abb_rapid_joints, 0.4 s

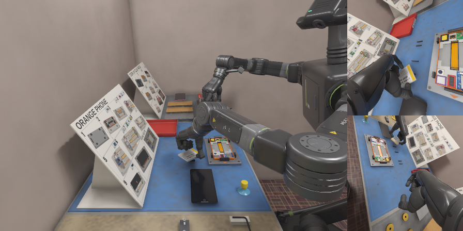R joints 95 57 -74 114 93 -65 0, 479 -157 107, 0 0 -100, 55 83 0, 15, tips 17 26 107, 17 68 108, 6 44 74, -10 40 66, -21 39 59. L joints 93 58 -84 110 75 -55 17, 528 190 39, 2 0 -100, -79 61 -1, 31, tips 16 -15 109, 16 -78 108, 7 -45 64, -10 -43 57, -22 -41 52. Torso joints 182. Base. Camera 399 875 470, 25 -90 -37, -97 -25 -5
T_ROB_R: MoveAbsJ [95.0,57.3,-74.5,113.6,92.6,-64.6,-0.4], vmax, fine, tool0;
T_ROB_R: g_MoveTo 14.7;
T_ROB_R: Set_thumb [17.1,25.8,106.7];
T_ROB_R: Set_index [17.2,67.5,107.6];
T_ROB_R: Set_middle [6.1,43.6,73.9];
T_ROB_R: Set_ring [-9.7,40.2,65.9];
T_ROB_R: Set_little [-21.2,39.3,59.3];
T_ROB_L: MoveAbsJ [92.6,58.0,-84.4,109.9,75.4,-54.7,17.1], vmax, fine, tool0;
T_ROB_L: g_MoveTo 30.9;
T_ROB_L: Set_thumb [15.8,-15.4,108.7];
T_ROB_L: Set_index [16.0,-77.7,108.4];
T_ROB_L: Set_middle [6.5,-44.9,63.7];
T_ROB_L: Set_ring [-10.1,-42.9,56.7];
T_ROB_L: Set_little [-21.9,-41.4,51.9];
Set_torso [181.6];
Set_base [0.0,0.0,0.0];

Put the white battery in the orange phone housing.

T_ROB_R: g_MoveTo 15.3;
T_ROB_R: Set_thumb [17.4,26.2,106.4];
T_ROB_R: Set_index [16.5,68.0,108.4];
T_ROB_R: Set_middle [6.1,43.8,73.5];
T_ROB_R: Set_ring [-9.7,40.5,65.5];
T_ROB_R: Set_little [-20.9,39.3,59.4];
T_ROB_L: MoveAbsJ [92.2,56.3,-83.2,104.4,97.3,-55.3,-18.9], vmax, fine, tool0;
T_ROB_L: g_MoveTo 15.5;
T_ROB_L: Set_thumb [15.9,-23.4,107.2];
T_ROB_L: Set_index [17.1,-69.9,106.4];
T_ROB_L: Set_middle [6.5,-44.9,63.6];
T_ROB_L: Set_ring [-10.3,-43.1,56.3];
T_ROB_L: Set_little [-21.6,-41.4,51.9];
